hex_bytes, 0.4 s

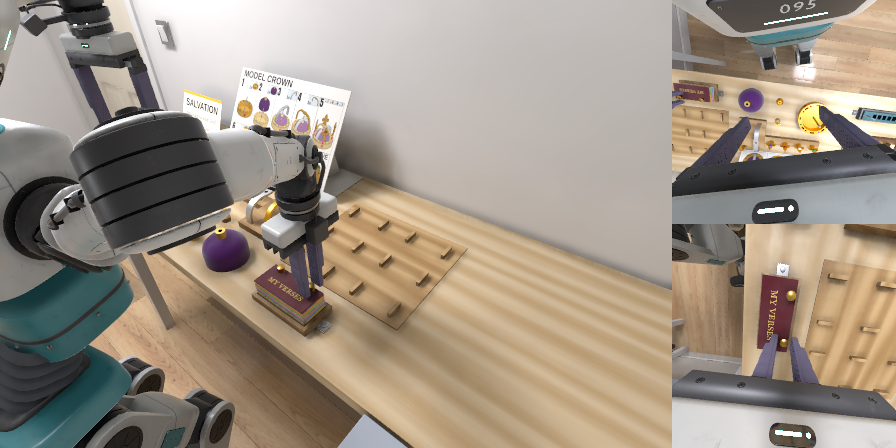R -77 516 502, 0 100 0, 66 0 76, 24. L -413 283 715, 0 100 0, -91 0 42, 128. Base. Camera 580, -3 60 80, 100 6 0

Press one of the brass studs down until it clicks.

8017FC79D800800800D07800800800800800800000800800800
